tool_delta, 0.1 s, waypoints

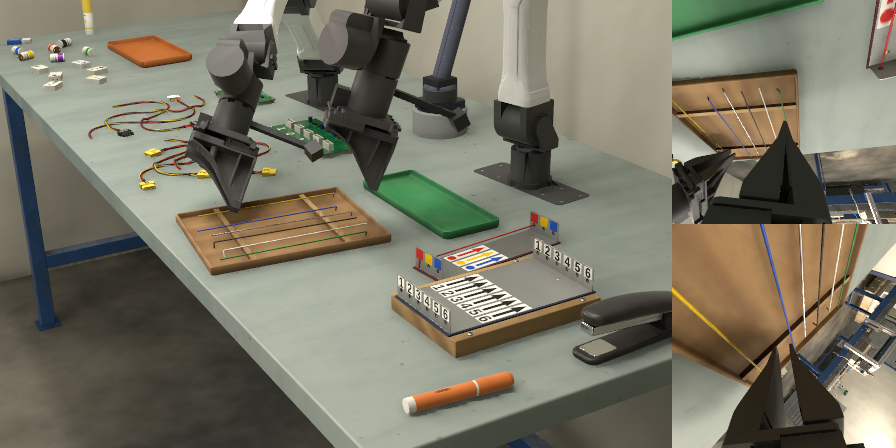R -165 552 1416, -27 67 -69, 29 -62 -73, 13. L 37 500 1344, -34 94 -10, 7 -8 -99, 0. Camera 1406, -1 38 92, 100 3 0

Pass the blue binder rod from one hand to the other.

R499503499500500500500 L500500500500500500500
